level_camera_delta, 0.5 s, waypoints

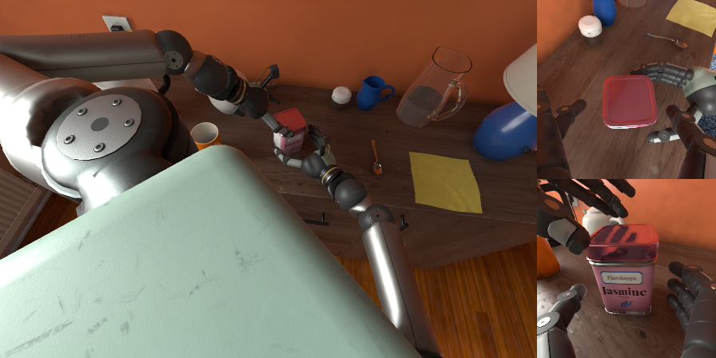R 78 576 439, -50 22 84, 86 0 51, 103, tips 0 -61 145, 23 59 146, 0 59 146, -23 59 146. L 36 500 471, 68 71 20, 27 0 -96, 101, tips 0 60 145, 23 -99 133, 0 -58 146, -23 -99 133. Camera 633, 0 88 48, 100 0 0

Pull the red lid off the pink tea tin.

R497502504501501500490t500506500i500494500m500494500r500494500 L505504497499500501496t500498500i500496497m500502500r500496497
